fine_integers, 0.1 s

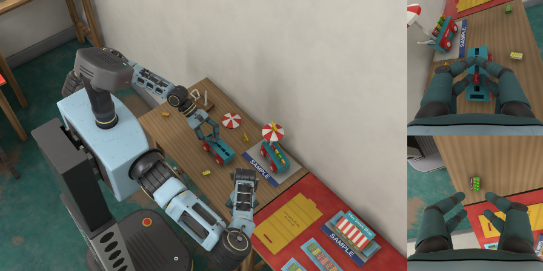R 333 -323 60, 0 0 -100, 97 -25 0, 33, tips 19 -25 131, 19 24 131, -19 24 131, -19 -23 131. L 443 -35 95, 20 -77 -60, -95 -1 -31, 0, tips 19 7 130, 19 -7 130, -19 -8 131, -19 14 131. Base. Camera -230 -840 1578, 35 46 -81, 78 -63 -2
33271,-32318,6009,-24842,-19217,6,3264,1883,-2462,13077,1857,2423,13073,-1857,2384,13055,-1857,-2328,13071,44283,-3464,9471,16405,-18945,11160,0,1863,653,13041,1857,-675,13042,-1857,-836,13085,-1857,1421,13084,0,0,0

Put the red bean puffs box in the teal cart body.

33290,-32323,6018,-24851,-19226,1,3288,1884,-2473,13098,1857,2445,13080,-1857,2335,13058,-1857,-2361,13078,44164,-3305,9108,16413,-18959,11159,0,1862,482,12987,1857,-345,12918,-1857,-380,12896,-1857,922,12900,0,4,-2
